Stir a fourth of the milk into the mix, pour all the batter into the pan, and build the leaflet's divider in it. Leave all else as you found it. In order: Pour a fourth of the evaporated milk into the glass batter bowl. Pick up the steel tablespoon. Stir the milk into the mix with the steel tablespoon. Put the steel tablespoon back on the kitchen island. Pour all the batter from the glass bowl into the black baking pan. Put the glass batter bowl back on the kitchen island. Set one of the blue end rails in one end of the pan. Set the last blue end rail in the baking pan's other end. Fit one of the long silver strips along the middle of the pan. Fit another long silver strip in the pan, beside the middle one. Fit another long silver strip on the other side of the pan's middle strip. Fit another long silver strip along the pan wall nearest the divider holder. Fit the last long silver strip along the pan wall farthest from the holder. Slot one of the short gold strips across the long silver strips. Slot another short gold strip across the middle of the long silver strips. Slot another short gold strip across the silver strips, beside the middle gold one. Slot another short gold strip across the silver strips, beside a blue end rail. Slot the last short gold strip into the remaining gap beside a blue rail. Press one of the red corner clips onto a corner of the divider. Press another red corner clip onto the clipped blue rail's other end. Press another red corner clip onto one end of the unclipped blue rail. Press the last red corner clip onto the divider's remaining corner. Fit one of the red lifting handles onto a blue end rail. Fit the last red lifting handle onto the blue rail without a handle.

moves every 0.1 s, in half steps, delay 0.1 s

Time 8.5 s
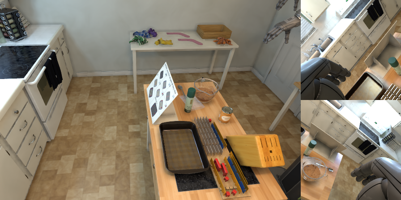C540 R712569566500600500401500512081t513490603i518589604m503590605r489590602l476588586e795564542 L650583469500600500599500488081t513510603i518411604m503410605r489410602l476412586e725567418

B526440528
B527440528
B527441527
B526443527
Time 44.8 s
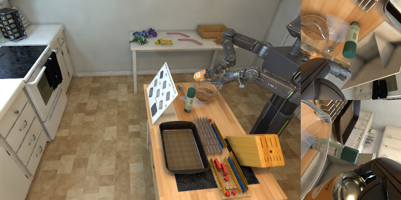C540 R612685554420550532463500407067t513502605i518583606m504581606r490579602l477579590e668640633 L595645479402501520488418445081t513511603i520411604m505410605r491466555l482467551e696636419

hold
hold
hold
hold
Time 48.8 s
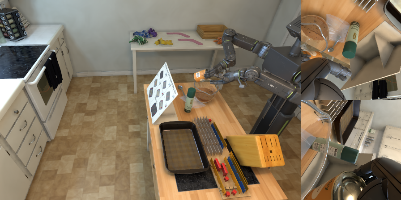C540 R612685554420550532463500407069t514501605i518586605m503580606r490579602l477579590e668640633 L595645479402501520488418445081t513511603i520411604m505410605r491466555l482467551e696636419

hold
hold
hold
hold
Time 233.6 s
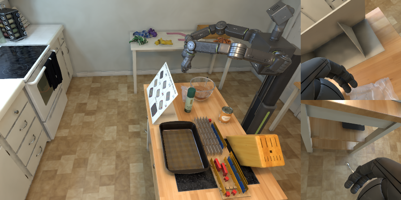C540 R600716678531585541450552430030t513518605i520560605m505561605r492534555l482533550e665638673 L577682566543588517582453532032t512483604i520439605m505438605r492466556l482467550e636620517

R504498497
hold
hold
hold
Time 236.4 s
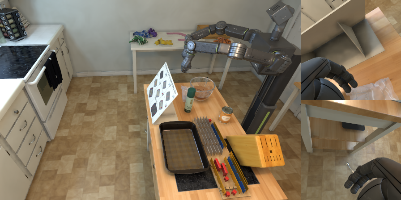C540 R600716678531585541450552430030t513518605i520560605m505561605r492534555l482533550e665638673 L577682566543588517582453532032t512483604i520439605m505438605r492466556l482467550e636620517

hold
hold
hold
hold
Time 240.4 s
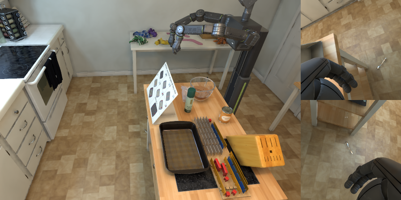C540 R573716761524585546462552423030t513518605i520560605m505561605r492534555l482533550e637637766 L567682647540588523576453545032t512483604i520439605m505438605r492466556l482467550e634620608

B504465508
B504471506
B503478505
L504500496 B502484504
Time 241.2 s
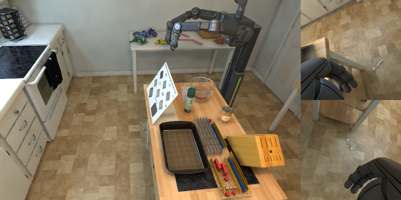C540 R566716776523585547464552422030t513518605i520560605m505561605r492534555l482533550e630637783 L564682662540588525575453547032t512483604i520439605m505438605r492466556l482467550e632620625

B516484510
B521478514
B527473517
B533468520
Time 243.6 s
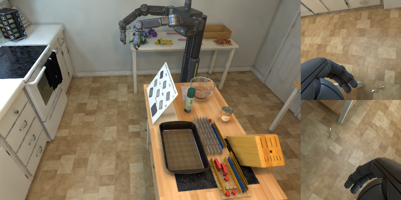C540 R437716772504585552497552415030t513518605i520560605m505561605r492534555l482533550e494637803 L478682666527588538551453572032t512483604i520439605m505438605r492466556l482467550e555620657

hold
hold
hold
L501506507504500500500
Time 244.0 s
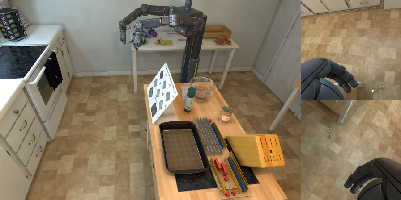C540 R437716772503585552497552415030t513518605i520560605m505561605r492534555l482533550e493637803 L479681665527589538551453572032t512483604i520439605m505438605r492466556l482467550e555620657

L507514520514498497500
L515526543526496495500
L523536565542494491500
L530544592558490489500e494548489
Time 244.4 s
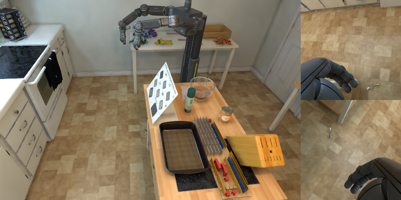C540 R436716772504585552497552415030t513518605i520560605m505561605r492534555l482533550e493638803 L479684669528585544550448569032t512483604i520439605m505438605r492466556l482467550e555622656

L534544613573486484500e497560486
L536534629588482480500e502570484
L538518636601476474500e506586481
L538492636614470469500e513596477
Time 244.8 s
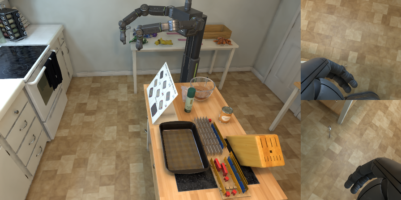C540 R437716772504585552497552415030t513518605i520560605m505561605r492534555l482533550e493638803 L484691688530559575540421546032t512483604i520439605m505438605r492466556l482467550e555630654

L530466622625464464500e520606478
L521440597634458457500e528614479
L508420559641454451500e535620482
L497410523645454447500e544624488
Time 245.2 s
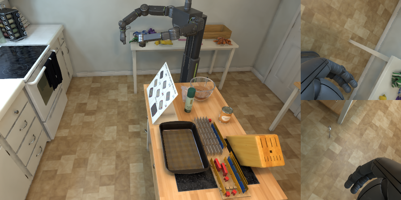C540 R437716772504585552497552415030t513518605i520560605m505561605r492534555l482533550e493637803 L488685711517491598518402488032t512483604i520439605m505438605r492466556l482467550e558646649

L491412490648458444500e550626499
L486426454651460441500e557628508
L483450415653460437500e563624515
L481488378652458434500e570620518
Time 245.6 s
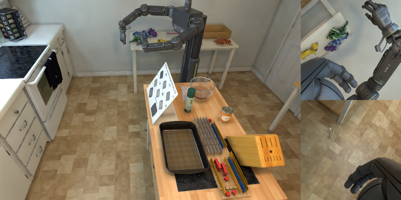C540 R437716772504585552497552415030t513518605i520560605m505561605r492534555l482533550e493638803 L486667712480420557502442419032t512483604i520439605m505438605r492466556l482467550e566667647

L484532349649458431500e580612522
L492580333644460431500e584606528
L508622333642462432500e589596530
L526658345637464433500e593586531
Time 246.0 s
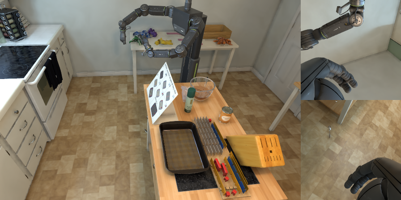C540 R437716772504585552497552415030t513518605i520560605m505561605r492534555l482533550e493638803 L480669686442424472518521404032t512483604i520439605m505438605r492466556l482467550e580685650

L548682366631468437500e595574532
L566694391624470440500e595562532
L583696419617472446500e592552533
L591686446608474451500
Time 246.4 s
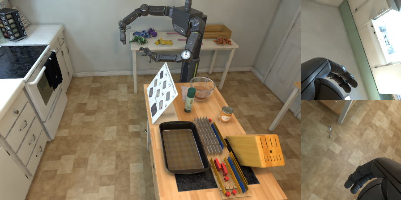C540 R437716772504585552497552415030t513518605i520560605m505561605r492534555l482533550e493638803 L486700660434492425551569448032t512483604i520439605m505438605r492466556l482467550e596699654

L596670470599476458500
L595650489588480464500
L590628502577482469500
L581604509564484474500e554514520
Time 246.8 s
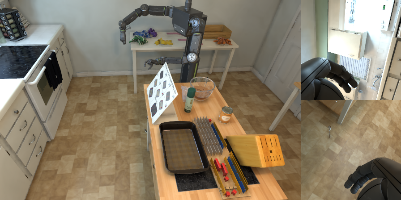C540 R437716772504585552497552415030t513518605i520560605m505561605r492534555l482533550e493638803 L501732653450553431573568500032t512483604i520439605m505438605r492466556l482467550e611705659

L568580513551486480500e546512519
L553560513538490485500e535508514
L537540511528494490500e522504509
L521522506
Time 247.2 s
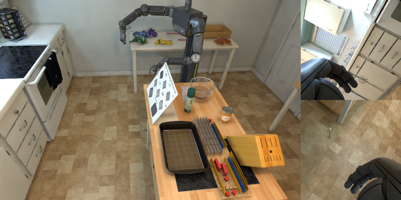C540 R437716772504585552497552415030t513518605i520560605m505561605r492534555l482533550e493638803 L514749655464579450580554526032t512483604i520439605m505438605r492466556l482467550e619707662

L512508503508498497500
hold
hold
hold
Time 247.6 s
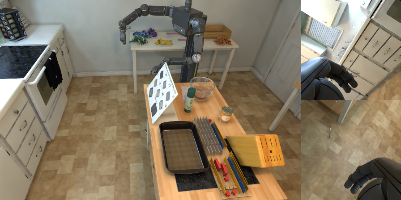C540 R437716772504585552497552415030t513518605i520560605m505561605r492534555l482533550e493638802 L517752656467583456581549532032t512483604i520439605m505438605r492466556l482467550e621707662

hold
hold
L500498500
hold
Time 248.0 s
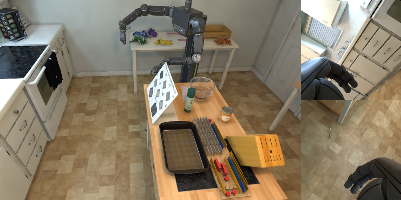C540 R437716772504585552497552415030t513518605i520560605m505561605r492534555l482533550e493638802 L517752656467583456581549532032t512483604i520439605m505438605r492466556l482467550e621707662

L500500500
L500500500
hold
hold
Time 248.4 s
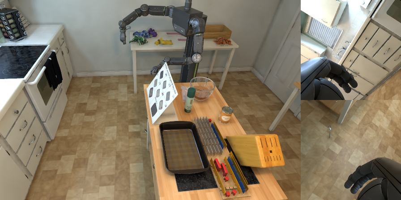C540 R437716772504585552497552415030t513518605i520560605m505561605r492534555l482533550e493638802 L516752656467583455581549532032t512483604i520439605m505438605r492466556l482467550e621707662

hold
hold
E507502
E530508
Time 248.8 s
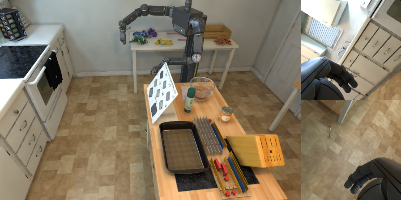C540 R437716772504585552497552415030t513518605i520560605m505561605r492534555l482533550e493638802 L516752656467583455581549532032t512483604i520439605m505438605r492466556l482467550e621707662

E561517
E589524
E602528
E594525
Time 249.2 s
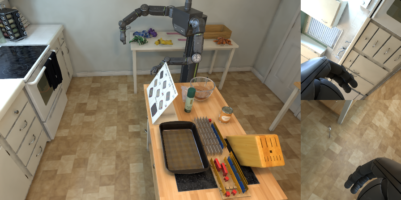C540 R437716772504585552497552415030t513518605i520560605m505561605r492534555l482533550e493638802 L516752656467583455581549532032t512483604i520439605m505438605r492466556l482467550e621707662

E566518
hold
hold
hold
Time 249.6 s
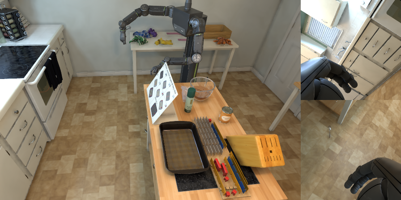C540 R437716772504585552497552415030t513518605i520560605m505561605r492534555l482533550e493638802 L516752656467583455581549532032t512483604i520439605m505438605r492466556l482467550e621707662

hold
hold
hold
hold
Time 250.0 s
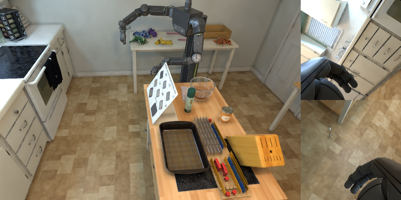C540 R437716772504585552497552415030t513518605i520560605m505561605r492534555l482533550e493638802 L516752656467583455581549532032t512483604i520439605m505438605r492466556l482467550e621707662

hold
hold
hold
hold
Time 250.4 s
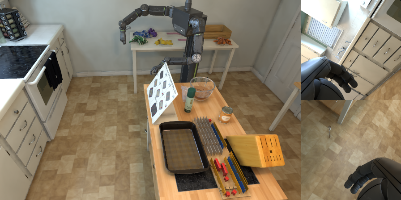C540 R437716772504585552497552415030t513518605i520560605m505561605r492534555l482533550e493638802 L516752656467583455581549532032t512483604i520439605m505438605r492466556l482467550e621707662

hold
hold
hold
hold
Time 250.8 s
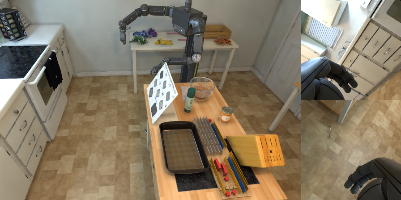C540 R437716772504585552497552415030t513518605i520560605m505561605r492534555l482533550e493638802 L516752656467583455581549532032t512483604i520439605m505438605r492466556l482467550e621707662

R503502500 L503502500
R503508500e499514496 L503510500e497512500
R504518499e499522496 L503518500e497522500
R504526499e500532497 L502526499e499530498
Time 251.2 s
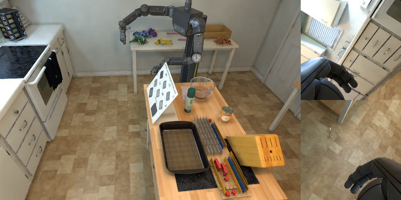C540 R437717772504585552497552415030t513518605i520560605m505561605r492534555l482533550e493638802 L516752656467583455581549532032t512483604i520439605m505438605r492466556l482467550e621707663

R503532500e500538497 L502532499e497536500
R503540500e499546496 L502540499e497544500
R503548500e499552496 L503550500e498550501
R503554500e498558494 L503556500e497554502
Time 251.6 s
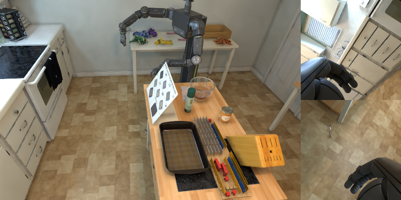C540 R437722772504585552497552415030t513518605i520560605m505561605r492534555l482533550e493644803 L516758656467583455581549532032t512483604i520439605m505438605r492466556l482467550e621713662

R503562500e500562493 L503562500e495554504
R503560500e500560493 L502560499e495554504
R504554499e499558496 L502556499e497552502
R504548499e499554496 L503550500e497552500
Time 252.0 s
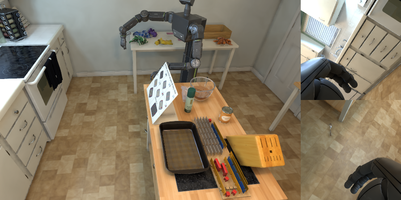C540 R437733772504585552497552415030t513518605i520560605m505561605r492534555l482533550e493654802 L516768656467583455581549532032t512483604i520439605m505438605r492466556l482467550e621723663

R504550499e499556496 L503552500e497552500
R503548500e499554496 L503550500e497552500
R503550500e499554496 L502550499e497552500
R502550499e499554496 L500550500e497552500
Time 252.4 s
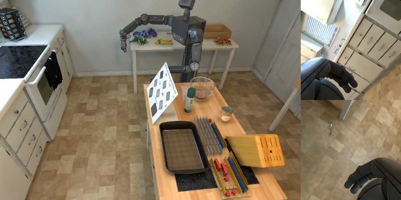C540 R437742772504585552497552415030t513518605i520560605m505561605r492534555l482533550e493663802 L516777656467583455581549532032t512483604i520439605m505438605r492466556l482467550e621732663

R502550499e499554496 L500550500e497552500
R503552500e499556496 L503552500e498552501
R503550500e499554496 L503550500e498552501
R503548500e500554497 L503550500e498552501
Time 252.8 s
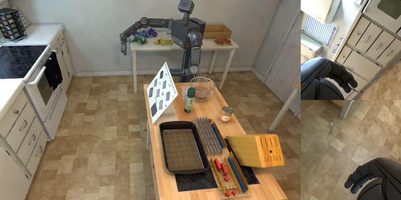C540 R437751772504585552497552415030t513518605i520560605m505561605r492534555l482533550e493672802 L516786656467583455581549532032t512483604i520439605m505438605r492466556l482467550e621741663

R503546500e500552497 L503548500e497552500
R503550500e499554496 L502552499e497552500
R503550500e499554496 L502552499e497552500
R503550500e499556496 L502550499e497552500
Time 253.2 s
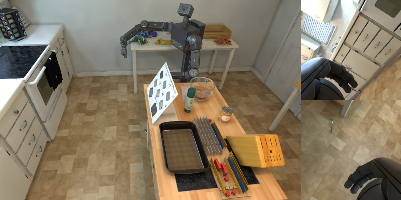C540 R437760772504585552497552415030t513518605i520560605m505561605r492534555l482533550e493681802 L516795656467583455581549532032t512483604i520439605m505438605r492466556l482467550e621749663

R502548499e500554497 L501548502e497552500
R503552500e499556496 L501552502e498552501
R503552500e499554496 L503552500e498552501
R503550500e499554496 L502552499e498552501
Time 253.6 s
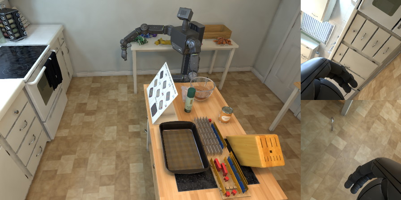C540 R437769772504585552497552415030t513518605i520560605m505561605r492534555l482533550e493690802 L516804656467583455581549532032t512483604i520439605m505438605r492466556l482467550e621758663

R502548499e500552497 L502548499e499552498
R502550499e500556497 L502550499e497552500
R503550500e500554497 L503550500e497552500
R503548500e500552497 L501550502e497552500
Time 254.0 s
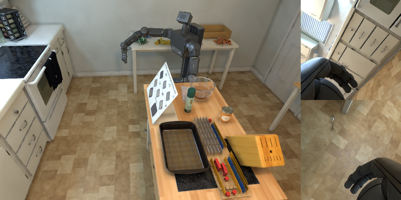C540 R437778772503585552497552415030t513518605i520560605m505561605r492534555l482533550e493699802 L516813656467583455581549532032t512483604i520439605m505438605r492466556l482467550e621767663

R503548500e500552497 L501550502e498552501
R503550500e500554497 L502550499e498552501
R503548500e500554497 L502550499e498552501
R503550500e499554496 L502552499e497552500
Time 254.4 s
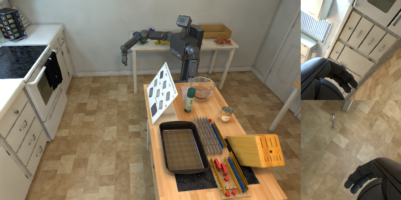C540 R437787772504585552497552415030t513518605i520560605m505561605r492534555l482533550e493708802 L516822656467583455581549532032t512483604i520439605m505438605r492466556l482467550e621776663

R502550499e499554496 L501552502e497552500
R502550499e499554496 L501550502e497552500
R503548500e500554497 L502550499e500552500
R503548500e499554498 L502548499e500552500
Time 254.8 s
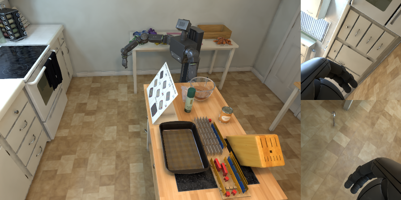C540 R437796772504585552497552415030t513518605i520560605m505561605r492534555l482533550e493717802 L516831656467583455581549532032t512483604i520439605m505438605r492466556l482467550e620785663

R503550500e500554497 L502550499e500552500
R503552500e499556496 L501552502e497552500
R503550500e499554496 L501552502e497552500
R502548499e500554497 L500550500e497552500
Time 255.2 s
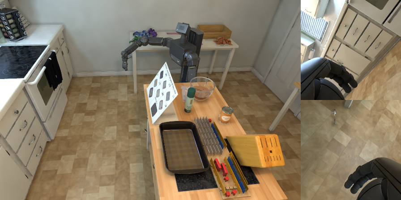C540 R437805772504585552497552415030t513518605i520560605m505561605r492534555l482533550e493726802 L516840656467583455581549532032t512483604i520439605m505438605r492466556l482467550e621794663

R502544499e499552498 L502544499e499552498
R503538500e500548500 L502538499e502550496
R503530500e500538500 L503532500e500542497
R503522500e499528498 L502524499e499530498
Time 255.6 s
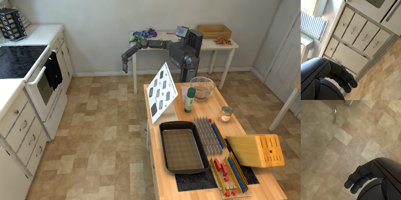C540 R437813772504585552497552415030t513518605i520560605m505561605r492534555l482533550e493734802 L516848656467583456581549532032t512483604i520439605m505438605r492466556l482467550e621803663

R503514500e500518497 L502514499e500516500
Le498508501
hold
hold
